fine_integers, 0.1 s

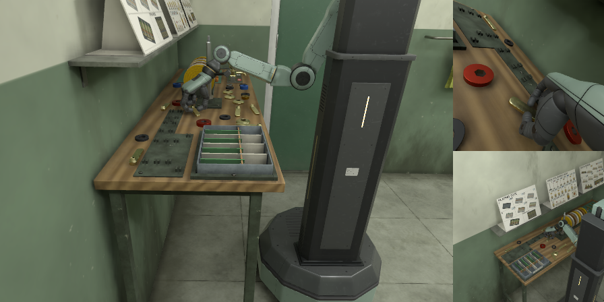R 76 602 4, -2 3 -100, -38 92 4, 7, tips 22 36 129, 24 71 131, 8 53 80, -14 50 71. Base. Camera -1164 485 407, 90 -2 -43, -1 -100 2
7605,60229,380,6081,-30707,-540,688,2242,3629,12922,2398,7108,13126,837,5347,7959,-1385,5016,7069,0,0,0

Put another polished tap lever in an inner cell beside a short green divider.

5843,59545,2266,7508,-30215,-1227,0,2357,4833,12411,2658,5906,12527,838,5294,7803,-1387,5045,6921,14,-1,3
